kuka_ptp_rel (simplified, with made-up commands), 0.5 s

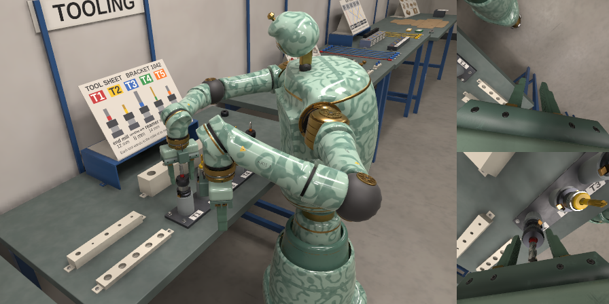R joints 97 -10 -85 64 -133 114 104, 490 110 963, 1 0 -100, -92 -38 -1, 52. L joints 106 89 -77 114 151 -138 79, 368 457 1064, 0 0 -100, 0 100 0, 30. Torso joints 289. Base. Camera 367 1116 1602, -2 -88 -48, -100 5 -4

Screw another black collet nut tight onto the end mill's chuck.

R: PTP_REL {A1 0.17, A2 -0.23, A3 -0.20, A4 -0.65, A5 0.41, A6 -0.09, A7 -1.84}
R: GRIP(16.8)
